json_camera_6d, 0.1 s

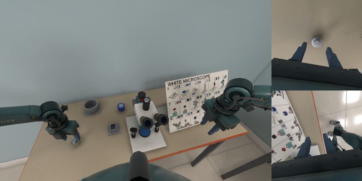R 305 156 473, -1 75 66, 24 65 -72, 37. L -320 235 552, 0 75 66, 100 1 -1, 57. Base. Camera 614, 0 -75 -66
{"right": {"position": [0.305, 0.156, 0.473], "rotation": [0.970, -0.152, 0.190, 0.243, 0.645, -0.725], "gripper": 0.037}, "left": {"position": [-0.320, 0.235, 0.552], "rotation": [0.013, -0.658, 0.753, 1.000, 0.012, -0.007], "gripper": 0.057}, "base": [0.000, 0.000, 0.000]}

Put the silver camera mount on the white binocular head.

{"right": {"position": [0.305, 0.156, 0.472], "rotation": [0.970, -0.152, 0.190, 0.243, 0.645, -0.725], "gripper": 0.037}, "left": {"position": [-0.320, 0.235, 0.553], "rotation": [0.016, -0.661, 0.750, 1.000, 0.015, -0.009], "gripper": 0.057}, "base": [0.000, 0.000, 0.000]}
